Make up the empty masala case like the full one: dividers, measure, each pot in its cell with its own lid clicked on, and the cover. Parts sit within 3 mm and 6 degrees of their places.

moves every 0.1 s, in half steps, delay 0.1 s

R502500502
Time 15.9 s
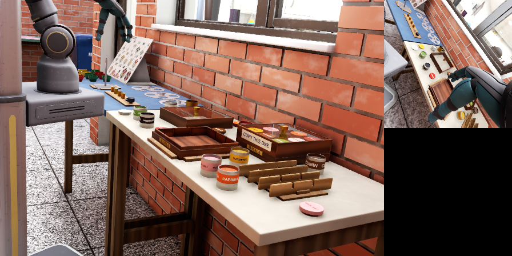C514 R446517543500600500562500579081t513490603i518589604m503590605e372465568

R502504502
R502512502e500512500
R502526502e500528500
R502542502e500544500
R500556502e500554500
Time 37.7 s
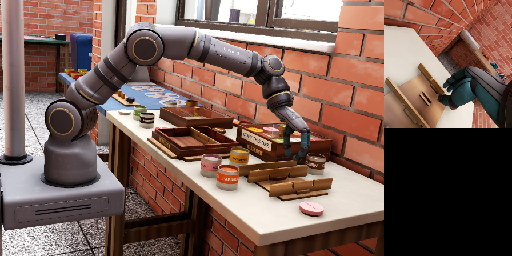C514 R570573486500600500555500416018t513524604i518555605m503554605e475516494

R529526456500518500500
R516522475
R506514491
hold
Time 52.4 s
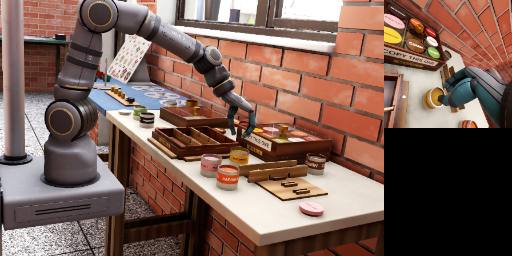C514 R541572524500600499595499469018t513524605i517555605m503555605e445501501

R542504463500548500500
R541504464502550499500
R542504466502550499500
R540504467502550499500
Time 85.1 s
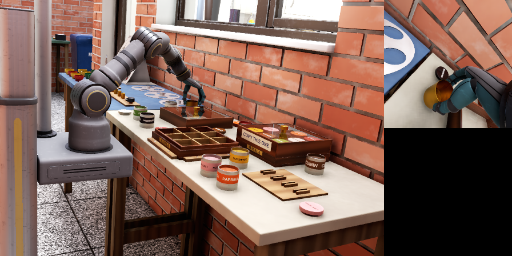C514 R508584683500600500595499530049t513506605i518567605m504568605e464521597

Ri500501500m500498500
Rt500505500i500496500
Rt500512499i500493499m500499499
Rt500516499i500491499m500497499
Rt501514499m500496499
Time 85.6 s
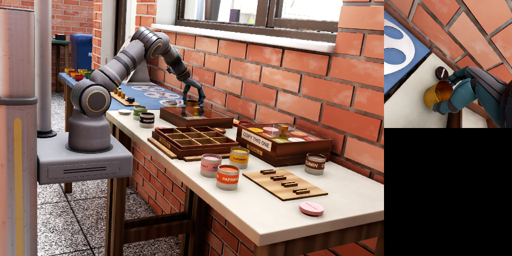C514 R508584682500600500595500530046t513507605i518566605m504565605e464521597

R502490499t501514499i500490499m500494499
R500478497
R501456494i499490499
R502436486500498500500
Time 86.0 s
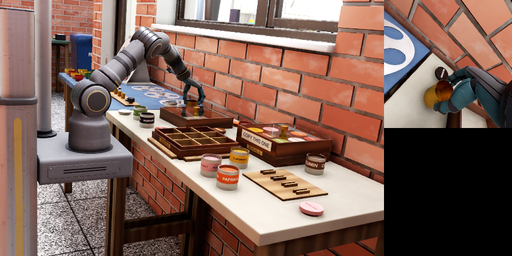C514 R508582682500600500595500530045t512508605i518566605m504565605e464520597

R503426458500496500500
R504424425500494500500e480446427
R504436392500492500500
R504450372498492501500
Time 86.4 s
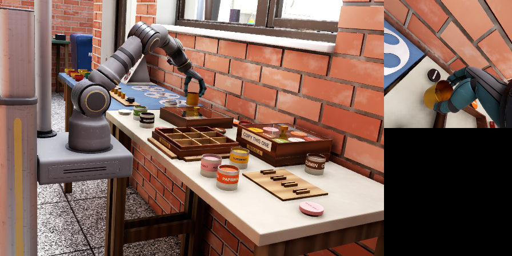C514 R508573678501600500595499532045t512508605i518565605m504565605e462516591

R504466359498490501500
R502476353498488501500
R503486350498486501500
R504494349497484502500
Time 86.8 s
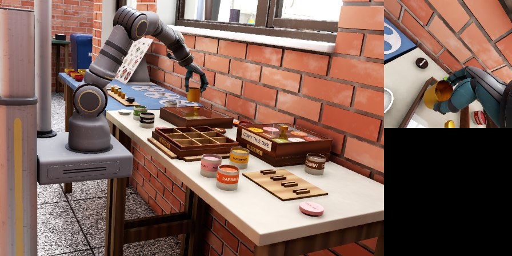C514 R509565654500600501592499538045t512508605i518565605m503565605e446502572

R506500351497482502500
R510498350497482500500
R511494352500480497500
R511490352503478498500
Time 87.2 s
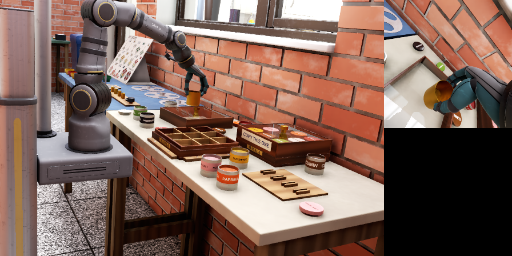C514 R509566633499600499589501546045t512508605i518565605m503565605e427500572

R507492352502476499500
R507496352500474500500
R507500352500472500500
R506502351498470501500t502515498m500496499
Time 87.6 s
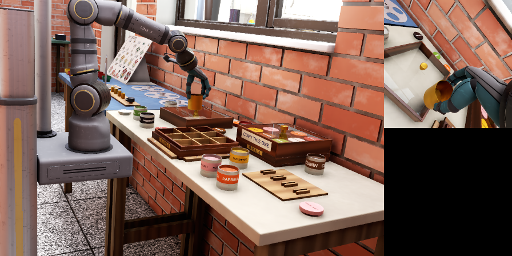C514 R510564610500600500583500556045t512508605i518565605m503564605e417500570

R506504351498468501500
R506506351498466501500
R507508352498464501500
R506510355498464501500
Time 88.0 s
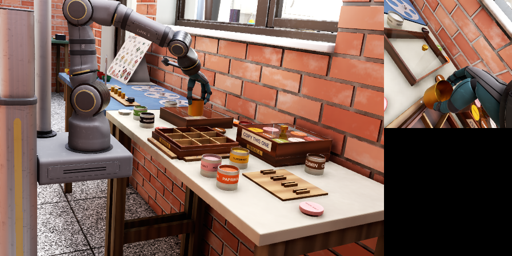C514 R511565587500600501572499569045t513508604i518566605m503565605e418500566

R506514365498466501500
R506520381498470501500
R504526412500478500500
R504532442
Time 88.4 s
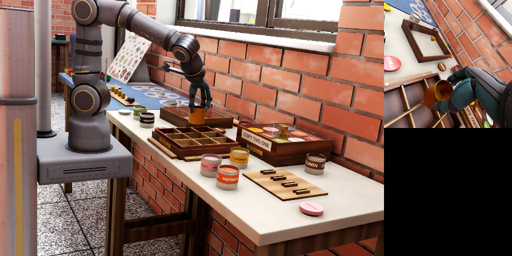C514 R512567565500600501558499582045t513508604i518566605m503565605e427499563

R503528470
R502522486
hold
hold
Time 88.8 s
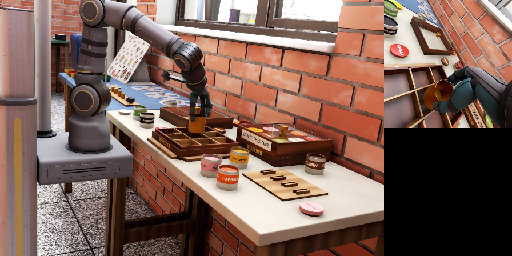C514 R512571558500600501553499585045t513508604i518566605m503565605e432499562

R500502500498500501500
Rt500514499
hold
hold
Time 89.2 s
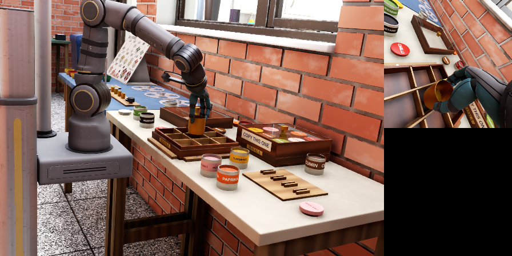C514 R512572558500600500553500585045t513508604i518566605m503565605e432499562

R501498502
R501502502
R502516503503500500500
R502536506506500501500
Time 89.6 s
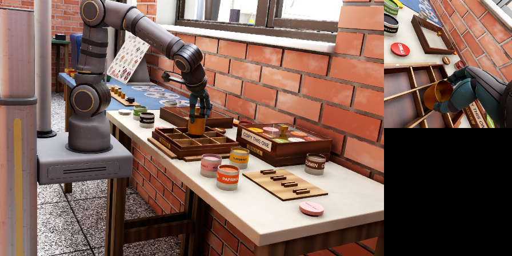C514 R512572558500600500553500585045t512508604i518566605m503565605e432499562

R504548505
R502552503
R501542502
R500528500
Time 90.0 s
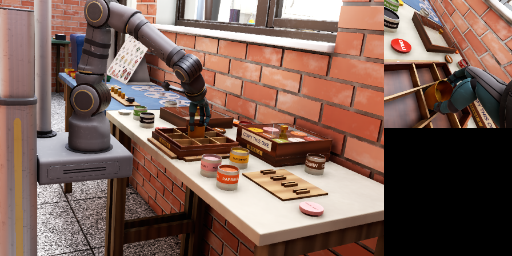C514 R512579559499600503553498585045t512508604i518566605m503565605e435500561

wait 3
Rt500511500i500493499m500497500
R502500499t500504500i500497500m500499500
Rt500499500i500501500m500501500
R502496499t500499500i500501500m500501500
R500488500t500498500i500502500m500502500
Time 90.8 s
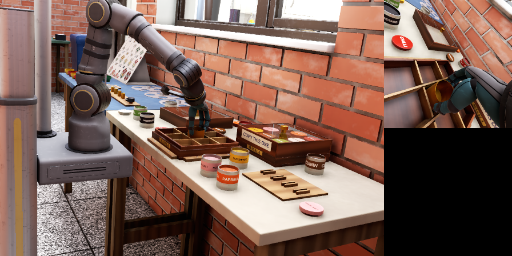C514 R512582558499600503553498585047t512506605i518567606m503566605e437500561

R501474502t500498500i500502500m500502500
R503456508502502499500t500495500i500507500m500507500
R507446520502506499500t500495500i500509500m500509500
R516450548500512500500t500497500m500508500
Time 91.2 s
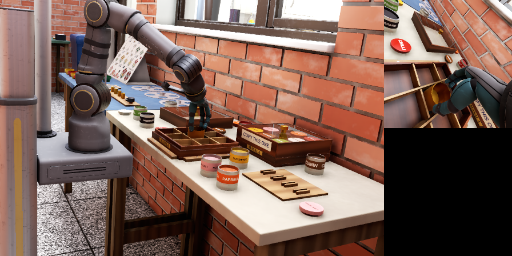C514 R512576559500600503554497584058t512502605i518574606m503572605e434500562

R527462582500520500500t501500500i500503500
R535476614500526500500
R540486630500530500500
R542490639500532500500
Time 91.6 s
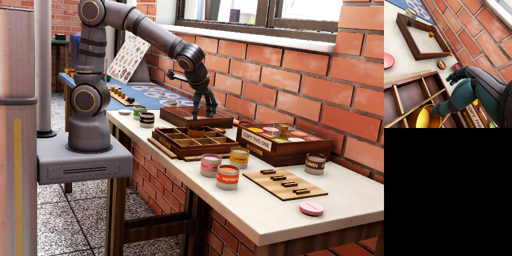C514 R516571571500600503562498578062t513502605i518577606m503577605e431499563

R544494642500534500500
R544496645499534498500
R545496646499534498500
R545498646499534498500
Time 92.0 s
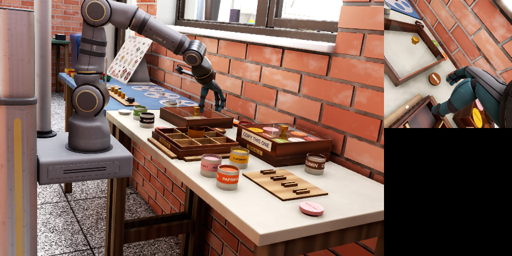C514 R523571593499600501575500566062t513502605i518577606m503577605e431499565

R545498646500534497500
R545498646502534496500
R545500646503534498500
R546502648502534499500
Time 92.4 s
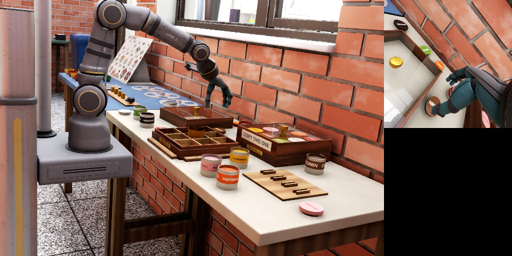C514 R530570616500600500586500551062t513502605i518577606m503577605e439500568

R546504645502534499500
R546508645499534498500
R547512642499534498500
R546518638499532498500
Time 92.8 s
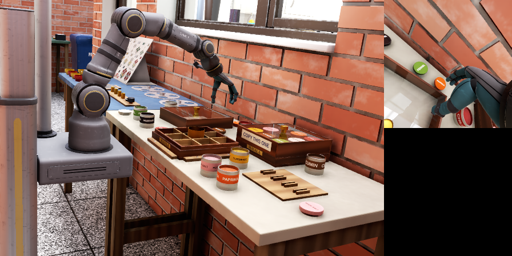C514 R537571639499600501594501534062t513502605i518577606m503577605e451505578

R540526627499532498500
R532538603500524497500
R522548573500516497500
R516548541
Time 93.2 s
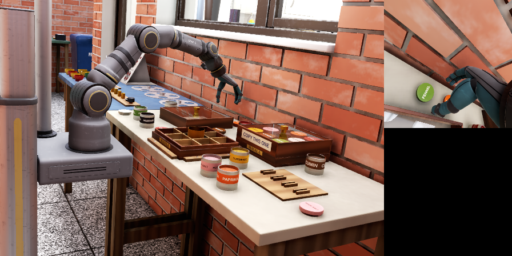C514 R543575659499600500598500519062t513502605i518577606m503577605e462517594

R509538518
hold
R502510499500502500500
hold
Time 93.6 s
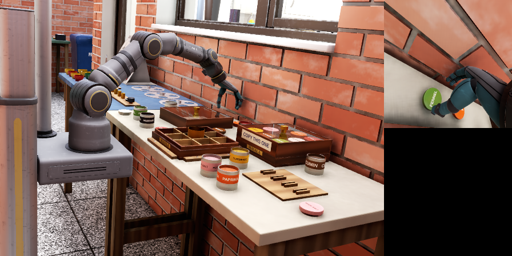C514 R544581662500600500599500517062t513502605i518577606m503577605e464523599

hold
R502500499
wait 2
R498522497
R496544495e505502496
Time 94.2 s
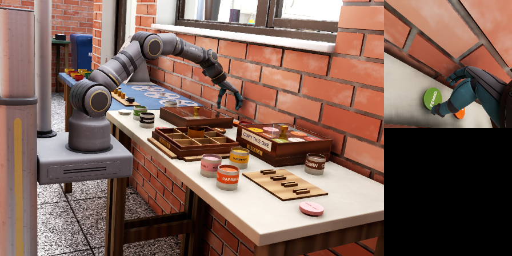C514 R544581662500600500599500516062t513502605i518577606m503577605e464523600

R496560495
R499560496
R500542497
hold
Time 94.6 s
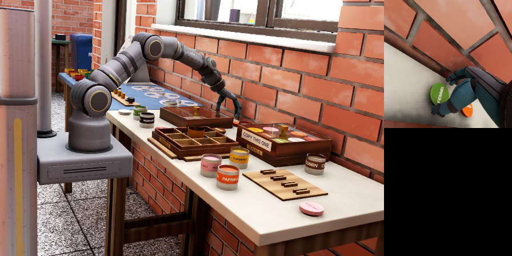C514 R544590662500600500599500516062t513502605i518577606m503577605e465524600

hold
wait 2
R502500499t500503500i500499500m500497500
Rt500505500i500497500m500495500
hold
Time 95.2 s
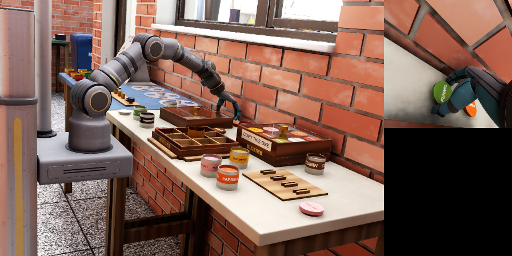C514 R544592662500600500599500516062t513502605i518577606m503576605e465525600

Rt500504500i500497500m500495500
Rt500504500i500497500m500495500
Rt500504500i500496500m500495500
Rt500504500m500495500
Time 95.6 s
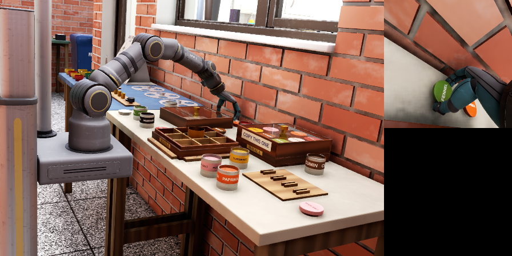C514 R544592662500600500599500516051t513508605i518573606m503570605e465525600

Rt500499500i500496500m501500500
Ri500496500
Ri500496500
Rt500506500i500498500m500497500
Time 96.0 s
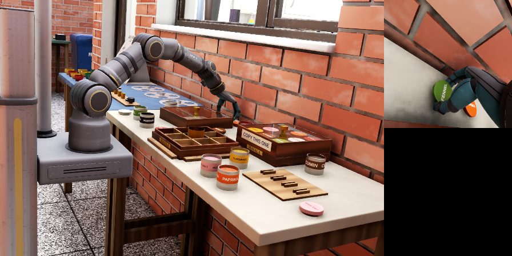C514 R544592662500600500599500516049t513507605i518569606m504568605e465525600

Rt501518498i500492499m500494499
Rt502528495i499486498m500491498
Rt502528494i499484497m500491498
R499498498t502528493i499481496m500488497
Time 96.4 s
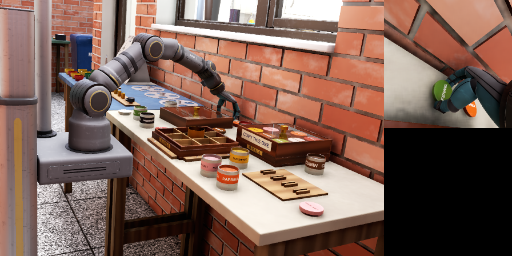C514 R544592662500600500599500516044t513511605i518568606m504567605e465525600

R499490498
R499476498
R500454500
R499434498
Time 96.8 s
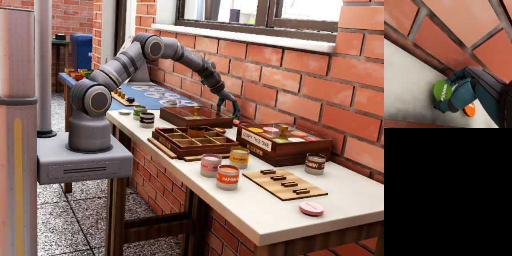C514 R543590662500600500599500516044t514510604i518568605m503566605e465524600

R492414496
R477402490
R448408481500502500500
R418426471500504500500t500521496i500487498m500492498
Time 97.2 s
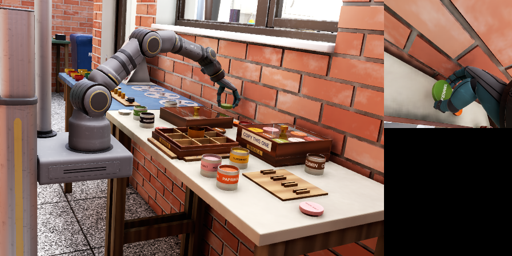C514 R542577661500600500599500516044t514510604i518567605m503566605e463521598

R391448462t500522496i500486498
R376466455498506501500t500525495i500484497m501491498
R370478453t501527494i499483497m501490498
R365486454498506501500t502529493i499482496
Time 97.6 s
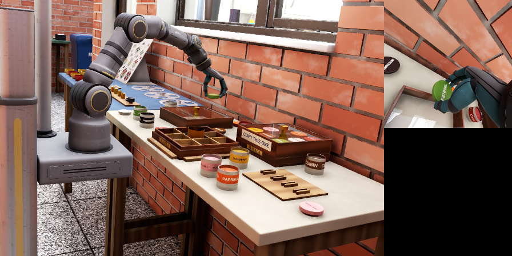C514 R525569656501600500599499514044t512510604i518567605m503566605e452510590

R364492452498506501500m500489497
R364496452
R364500452498506501500
R366502451
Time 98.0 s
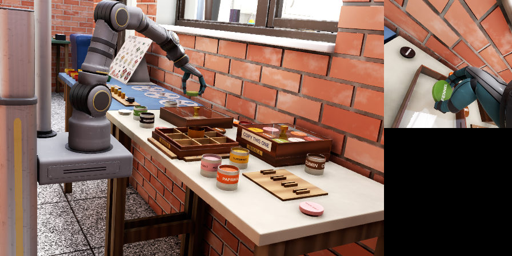C514 R501567648501600500599499511044t512510604i518567605m503566605e435501577

R364504452500506503500
R366506451500506503500
R367508452500506503500
R371510454498506501500
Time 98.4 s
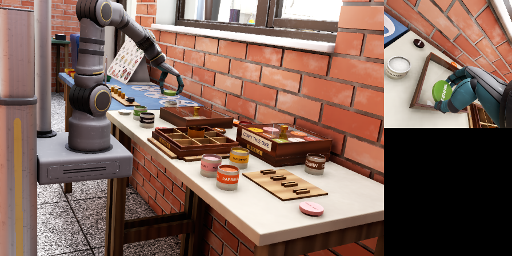C514 R480568640501600501600499508044t512510604i518567605m503566605e425499565

R380514457
R396520461498504501500
R424528472
R451534482
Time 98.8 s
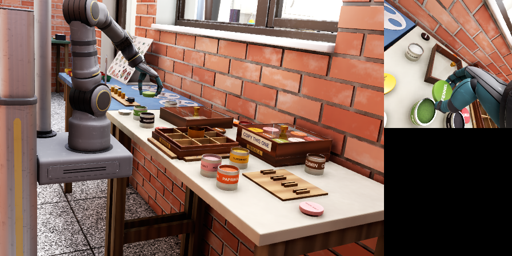C514 R462570634501600501600499506044t512510604i518567605m503566605e420500556

R476530491
R490522497t503522496i499487498m501492498
R499512498t503521497
Rt502522496
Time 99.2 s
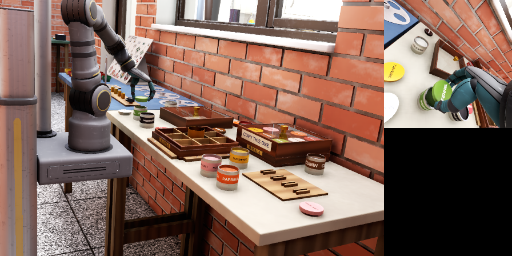C514 R459574633500600500600500506044t513510604i518567605m503566605e419500556

Rt502525495i499485498m500491498
Rt502528494i499483497m500490498
Rt502529494i499482497
hold
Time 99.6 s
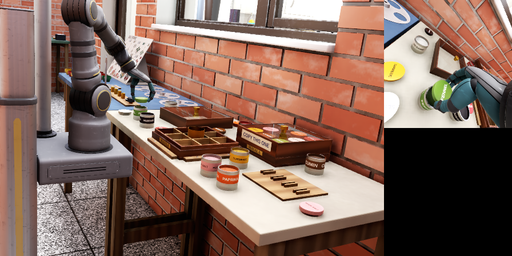C514 R459575633500600500600500505044t514510604i517567605m503566605e420500556

R502506499t501529493
R500516497
R499526496
R499532496
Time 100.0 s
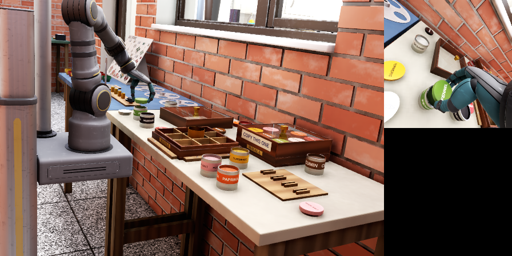C514 R459576633500600500600500505044t513511604i517568605m503566605e420500556

R500530497
R502524499
R502516499
R502508499
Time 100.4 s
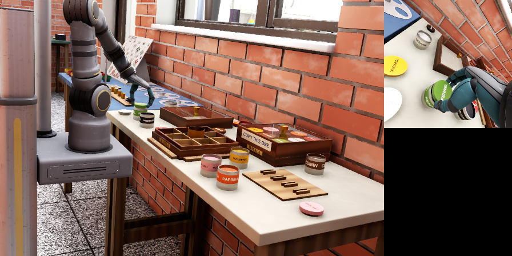C514 R458581632500600500600500505044t513511604i517568605m503566605e420500558

Rt500521496i500486498m501492498
Rm501491498
Rt500524495i500484497
Rt501527494i500482497m501490497
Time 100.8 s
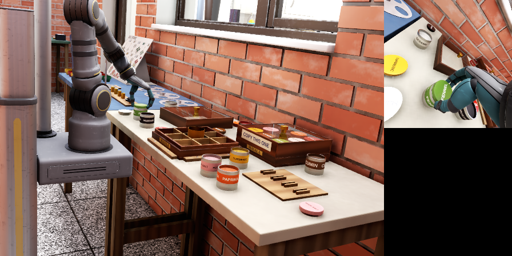C514 R458581632500600500600500505044t513510604i517568605m503566605e420500558

R503502500t501529493m501489497
R503508500
R503512500
R502516499
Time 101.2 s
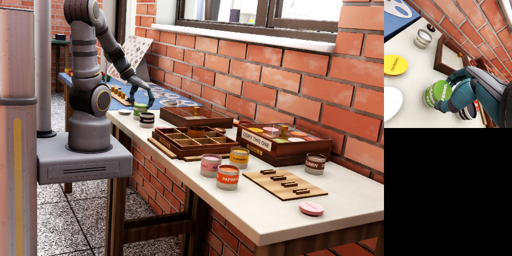C514 R458581632500600500600500505044t512510604i518567605m504566605e421500559

R502518499
R502518499
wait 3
R502506499
R502498499
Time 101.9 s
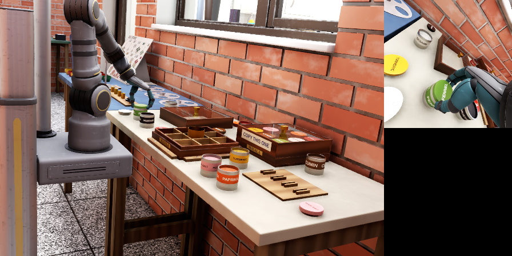C514 R458582633500600501600500506044t512510604i518567605m504566605e421500559

R502488499
R503476498500502500500
R511456494500508500500
R525436486500518500500t503525495i499484497m500490498
